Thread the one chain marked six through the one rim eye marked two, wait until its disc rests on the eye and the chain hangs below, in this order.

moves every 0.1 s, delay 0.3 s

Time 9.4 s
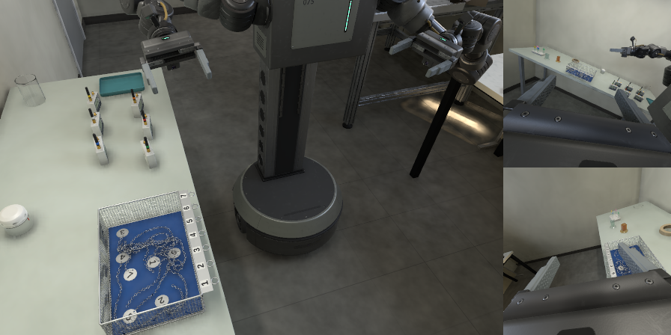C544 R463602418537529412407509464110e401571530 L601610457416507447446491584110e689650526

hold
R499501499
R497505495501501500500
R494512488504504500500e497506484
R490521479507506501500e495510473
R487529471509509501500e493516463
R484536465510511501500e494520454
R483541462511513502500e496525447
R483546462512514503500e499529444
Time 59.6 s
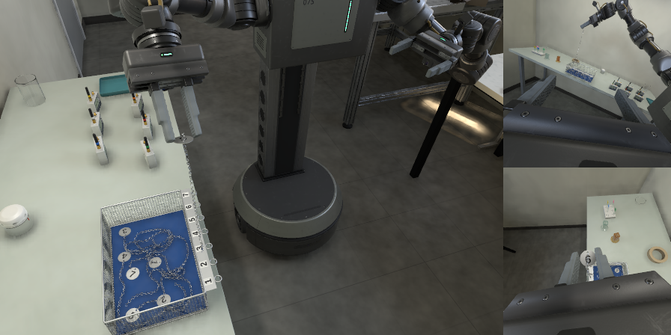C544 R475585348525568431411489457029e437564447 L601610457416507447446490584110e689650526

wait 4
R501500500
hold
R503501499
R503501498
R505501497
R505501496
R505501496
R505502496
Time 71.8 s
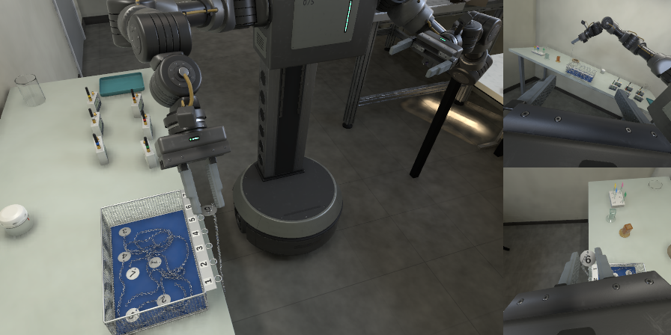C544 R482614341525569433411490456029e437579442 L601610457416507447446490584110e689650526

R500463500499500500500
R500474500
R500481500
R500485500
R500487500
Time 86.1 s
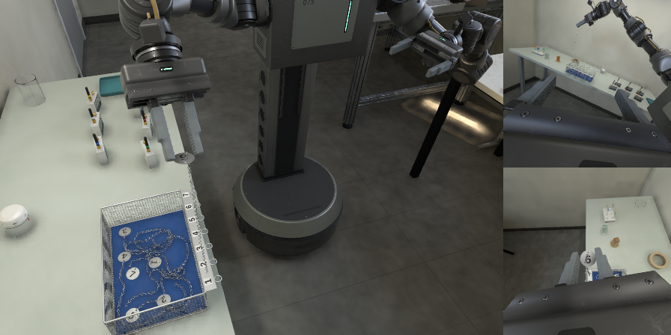C544 R476585339525568431411489457029e446562442 L601610457416507447446490584110e689650526

R500499501
R500499502
R501499504
R501499506
R502499507
R502499508
R503499508
R503499508
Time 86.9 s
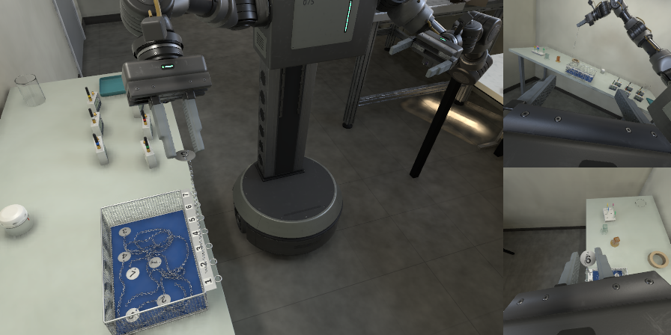C544 R476585341525568431411489457029e444562443 L601610457416507447446490584110e689650526

R502499508
R502499508
R502499507
R502499506
R501499504
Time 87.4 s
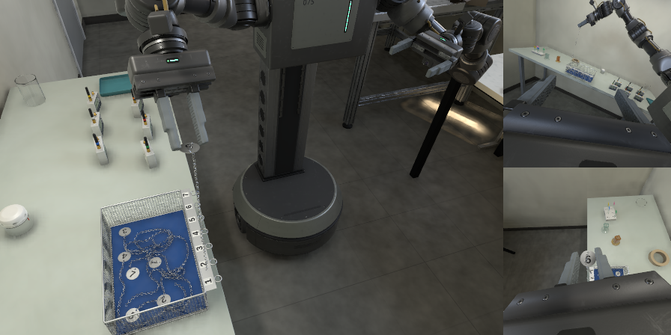C544 R477585344525568431411489457029e442563444 L601610457416507447446490584110e689650526

R501499503
hold
hold
R500501500
R500503500
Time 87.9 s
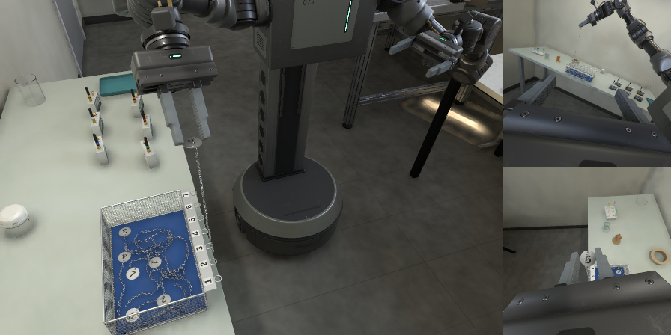C544 R478584347525568431411489457029e440563445 L601610457416507447446490584110e689650526

R500505500
R500505500
R500505500
R500506501
R500507501
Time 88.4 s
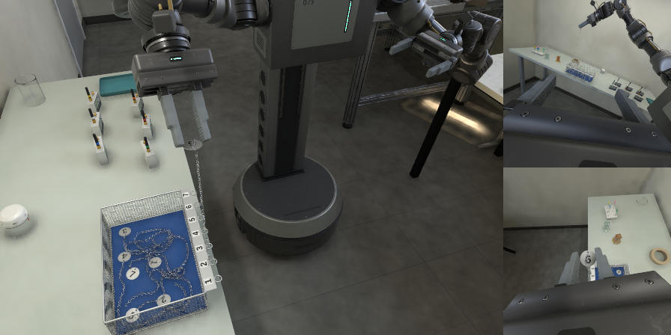C544 R478586347525568431411489457029e439564445 L601610457416507447446490584110e689650526

R500508500
R500509500
R500511500
R500512500
R500514501
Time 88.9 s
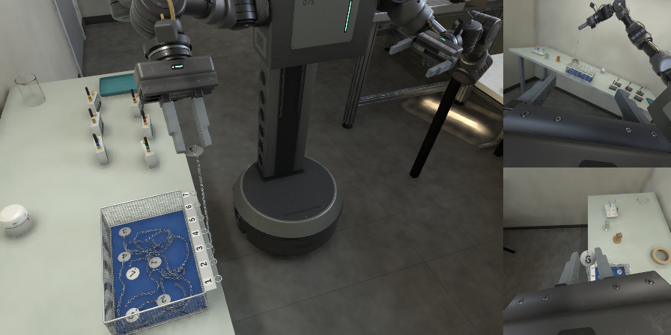C544 R478589347525568431411489457029e438566445 L601610457416507447446490584110e689650526

R500514501e494505502
R500512500
hold
hold
R500500500
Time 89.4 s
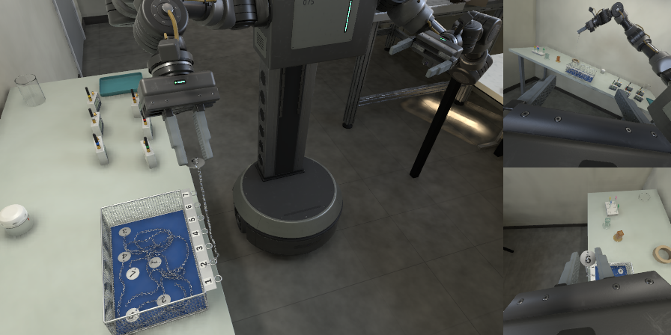C544 R478595347525568431411489457029e436569446 L601610457416507447446490584110e689650526

hold
hold
hold
hold
hold
hold
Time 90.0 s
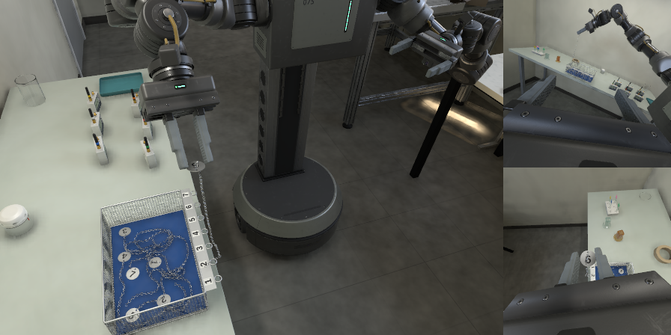C544 R478596347525568431411489457029e435570446 L601610457416507447446490584110e689650526

hold
R501496501
R501492501
R501487501
R501485501
R502483501
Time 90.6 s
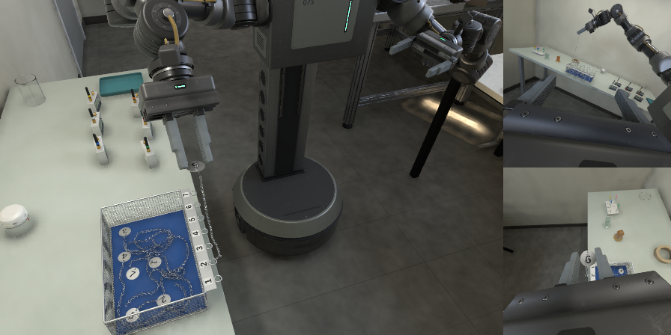C544 R478596347525568431411489457029e435569446 L601610457416507447446490584110e689650526

R502483500
R501484500
R501487500
R502490501
R504493502
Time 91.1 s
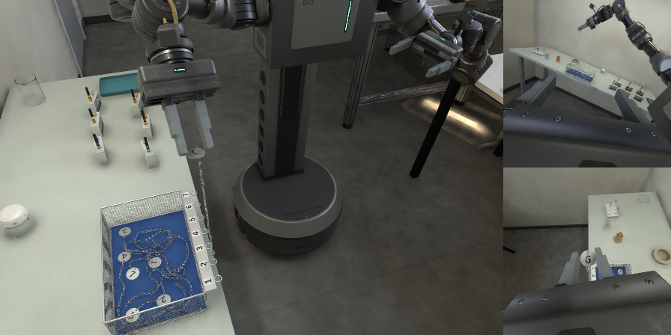C544 R479589347525568431411489457029e438565445 L601610457416507447446490584110e689650526

R505495502
R507498502
R508500502
R508500502
R507500502
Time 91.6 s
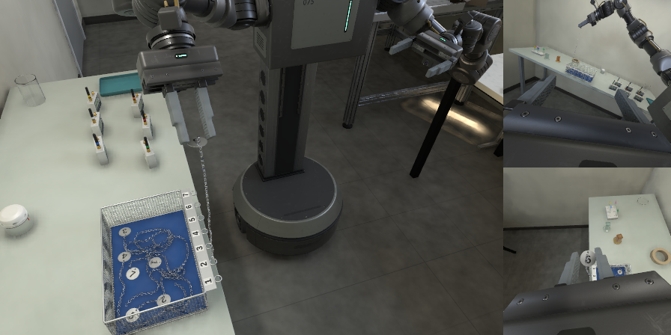C544 R480585347525568431411489457029e440563445 L601610457416507447446490584110e689650526

R507499503
R508500503
R508500503
R506500502
R504499501
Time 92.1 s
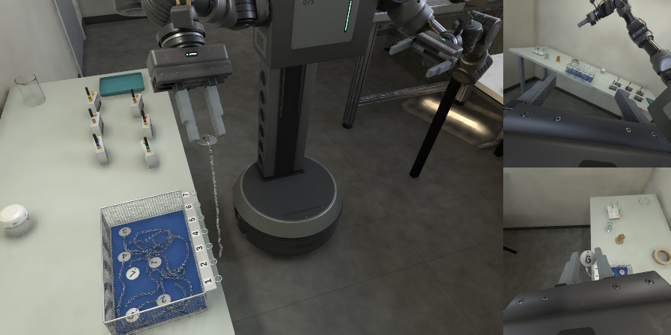C544 R484585348525568431411489457029e441562445 L601610457416507447446490584110e689650526

R503499501
hold
hold
hold
hold
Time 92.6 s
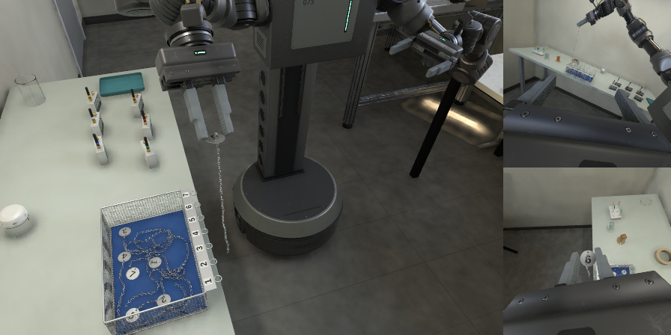C544 R486584349525568431411489457029e441562444 L601610457416507447446490584110e689650526

hold
hold
hold
hold
hold
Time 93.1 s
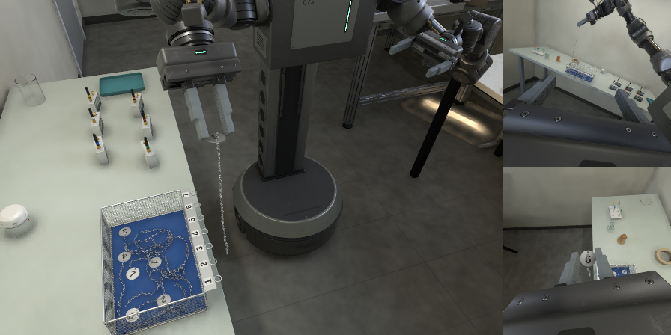C544 R486584349525568431411489457029e441562444 L601610457416507447446490584110e689650526

hold
hold
hold
hold
hold
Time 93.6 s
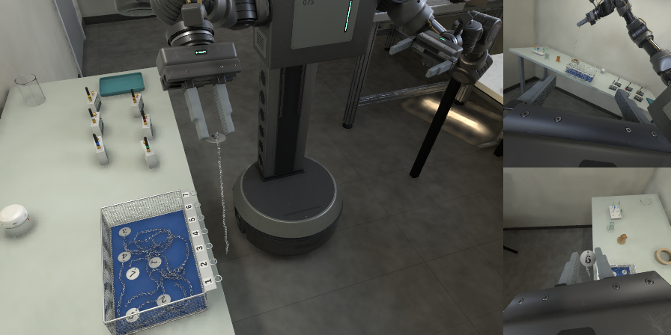C544 R486584349525568431411489457029e441562444 L601610457416507447446490584110e689650526

hold
hold
R499500500
R498500500
R496501499
R495501499
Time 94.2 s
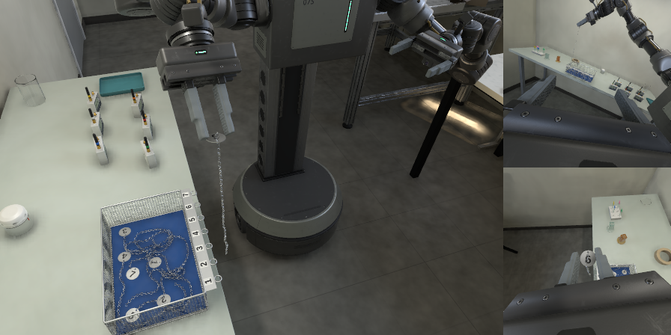C544 R486584349525568431411489457029e441562444 L601610457416507447446490584110e689650526

R494501498
R493500498
R493501498
R493501499
R493501499
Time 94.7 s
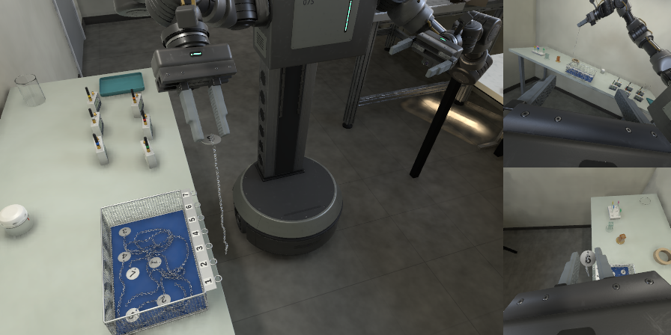C544 R484585349525568431411489457029e441563445 L601610457416507447446490584110e689650526

R493500498
R494500498
R495500499
R496500499
R497500499
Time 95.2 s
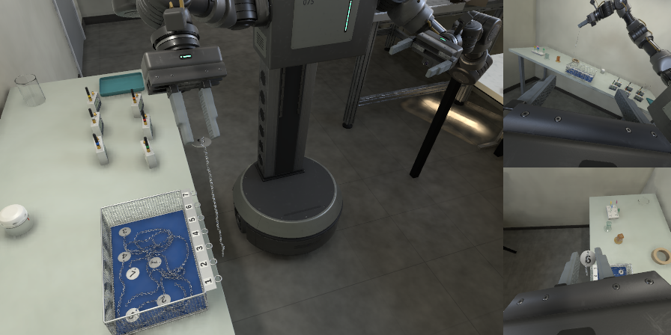C544 R481585348525568431411489457029e440563445 L601610457416507447446490584110e689650526

hold
hold
hold
hold
hold
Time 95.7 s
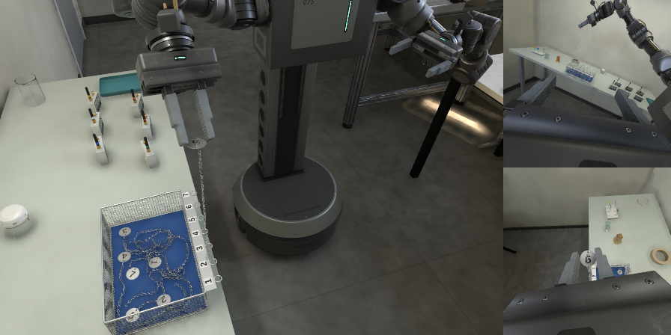C544 R479585347525568431411489457029e439563445 L601610457416507447446490584110e689650526

hold
hold
hold
hold
hold
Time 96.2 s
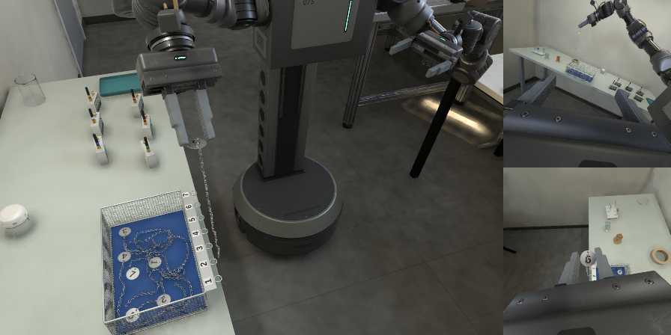C544 R479585347525568431411489457029e439563445 L601610457416507447446490584110e689650526

hold
hold
hold
hold
hold
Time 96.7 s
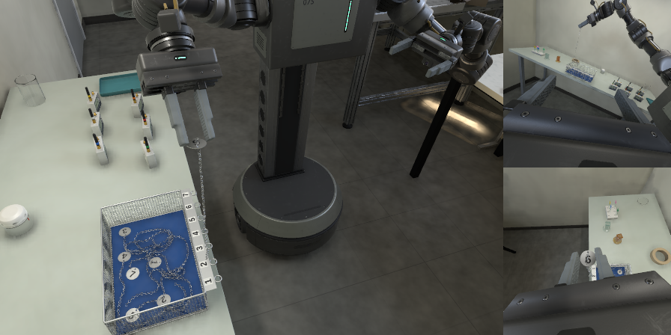C544 R479585347525568431411489457029e439563445 L601610457416507447446490584110e689650526

hold
hold
hold
hold
hold
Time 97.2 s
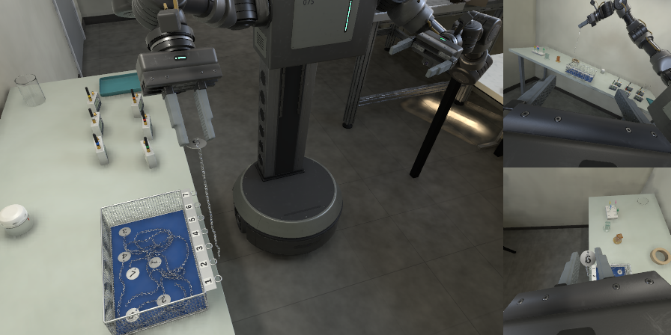C544 R479585347525568431411489457029e439563445 L601610457416507447446490584110e689650526

hold
hold
hold
hold
hold
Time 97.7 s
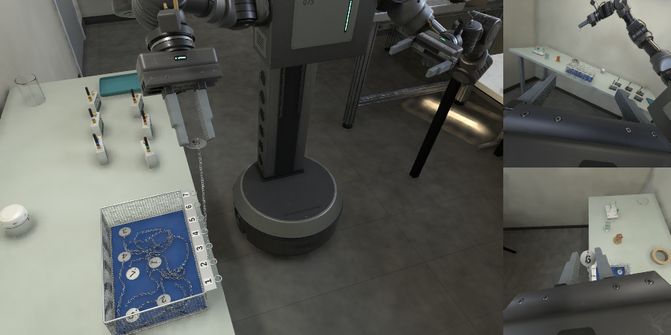C544 R479585347525568431411489457029e439563445 L601610457416507447446490584110e689650526

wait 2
R500501501
R500503501
R500505500
R500506500
R500507500
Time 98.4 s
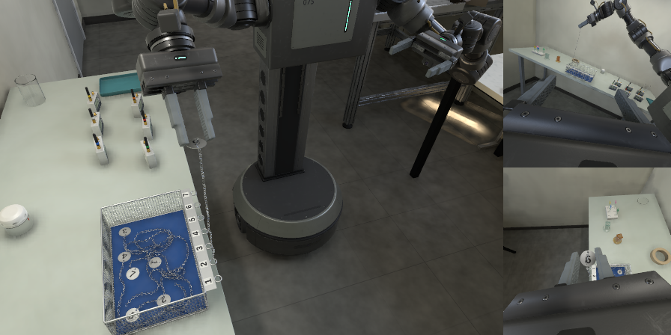C544 R479586347525568431411489457029e439563445 L601610457416507447446490584110e689650526

R499507500
R499508500
R499509500
R500510500
R499512500
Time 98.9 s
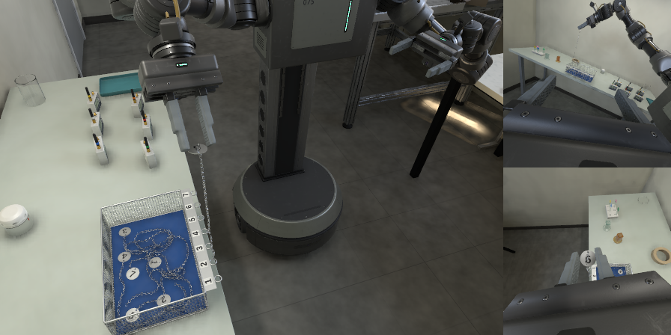C544 R479589347525568431411489457029e438565445 L601610457416507447446490584110e689650526

R499514500
R498515500
R499514500
R500514500
R500511500
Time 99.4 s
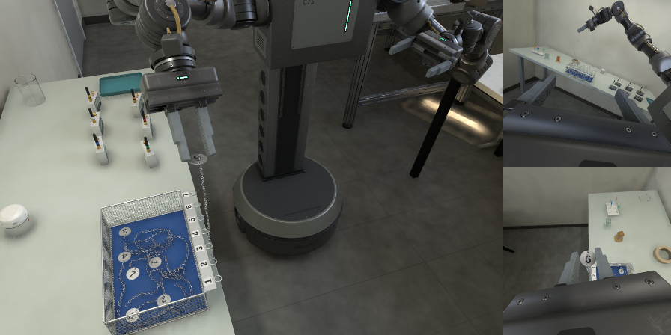C544 R479594347525568431411489457029e436569445 L601610457416507447446490584110e689650526

R500508500
R500505501
hold
hold
R500499500
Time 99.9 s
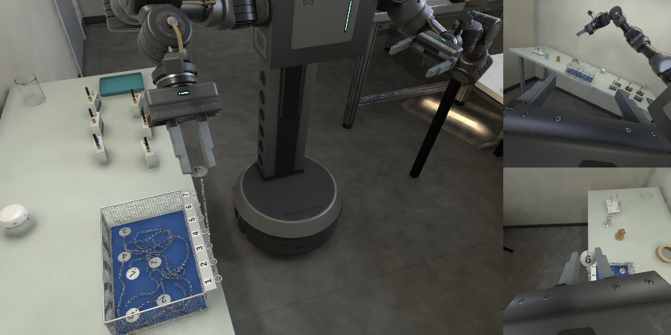C544 R479600347525568431411489457029e434572446 L601610457416507447446490584110e689650526

hold
R500504500
R501511500
R501517500
R502517500
R502516500
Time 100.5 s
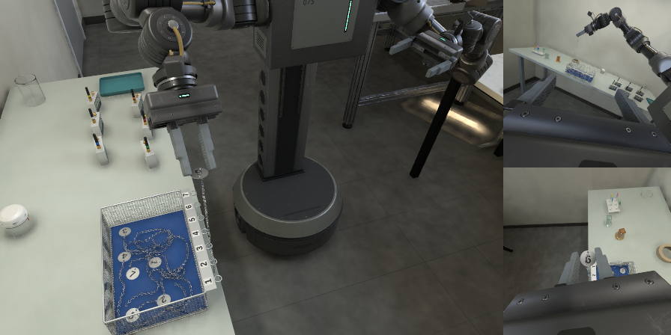C544 R479601347525568431411489457029e434573446 L601610457416507447446490584110e689650526

R501514501
R500513501e496503502
R500512500
R500512500
R500514500
